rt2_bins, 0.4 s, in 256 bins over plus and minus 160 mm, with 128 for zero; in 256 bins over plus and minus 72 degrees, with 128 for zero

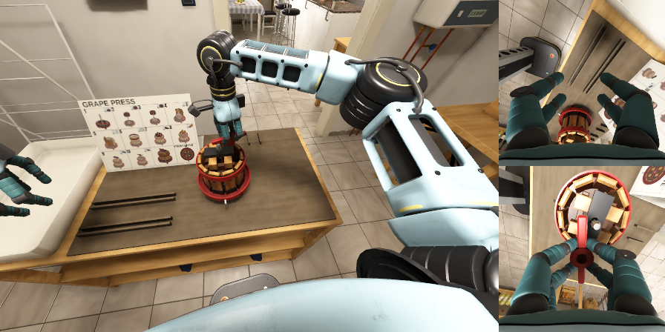R 514 -51 1118, 0 0 -100, 98 20 0, 6, tips 19 -11 130, 19 12 130, -19 12 129, -19 -12 128. L 403 382 1150, 0 0 -100, 92 40 0, 50, tips 18 33 131, 19 -33 131, -19 -33 131, -19 33 130. Base. Camera 127 -15 1462, 60 -15 -79, -25 -97 0

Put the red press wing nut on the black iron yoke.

0 128 128 127 128 128 128 255 128 128 128 128 128 128 128 128 128 128 128 128 128 127 128 128 128 128 140 128 128 128 128 128 128 128 128 128 128 128 128 128 128 128
